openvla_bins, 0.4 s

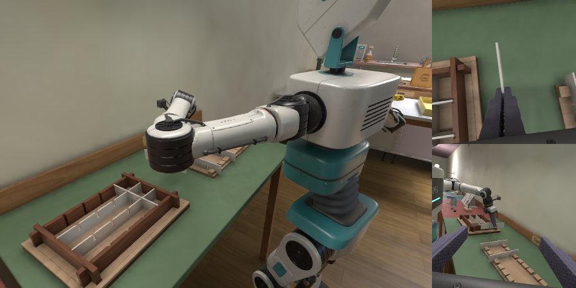R 389 -270 1043, -91 23 -35, -42 -44 80, 128. L -199 56 853, -38 71 59, 51 -37 77, 3. Base. Camera 538, 2 -90 -44

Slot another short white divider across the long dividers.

128 128 128 128 128 128 255 88 161 59 128 127 127 0 128 128 128
